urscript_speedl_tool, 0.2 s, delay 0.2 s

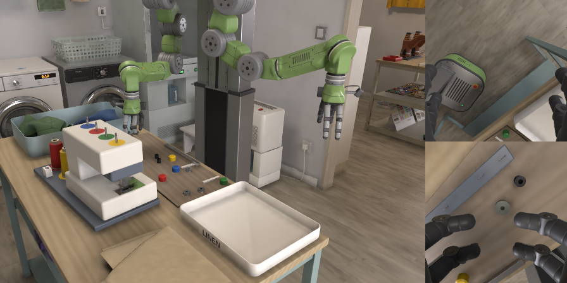R -317 564 1409, 0 100 0, 8 0 100, 37, tips 18 -28 130, 18 26 131, -18 25 130, -18 -25 131. L 389 424 1130, 0 100 0, -14 0 -99, 126, tips 18 74 147, 18 -74 147, -18 -74 147, -18 74 147. Base. Camera 1422, 1 39 92, 100 -1 0

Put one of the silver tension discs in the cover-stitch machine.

speedl(in_tool([-0.025, 0.018, 0.054, 0.02, 0.00, -0.07]), a=5) # right
rq_move(182) # right
set_thumb([0.000, 0.000, 0.000]) # right
set_index([0.000, 0.000, 0.000]) # right
set_middle([0.000, 0.000, 0.000]) # right
set_ring([0.000, 0.000, 0.000]) # right
speedl(in_tool([0.000, 0.000, 0.000, 0.00, 0.00, 0.00]), a=5) # left
rq_move(0) # left
set_thumb([0.000, 0.000, 0.000]) # left
set_index([0.000, 0.000, 0.000]) # left
set_middle([0.000, 0.000, 0.000]) # left
set_ring([0.000, 0.000, 0.000]) # left
set_base([0.000, 0.000, 0.00])
